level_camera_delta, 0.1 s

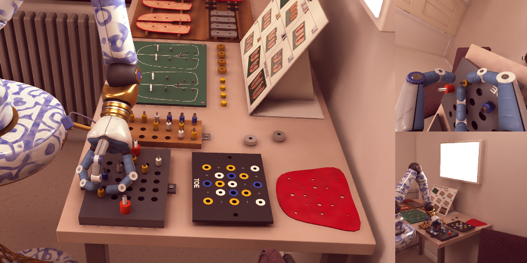R -159 659 714, -11 54 -83, 7 84 54, 24, tips 0 -20 132, 18 10 132, -17 10 133. Base. Camera 702, 3 58 81, 100 -4 0

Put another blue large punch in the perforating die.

R500494500500500500501i500500500m500500500 B500500500
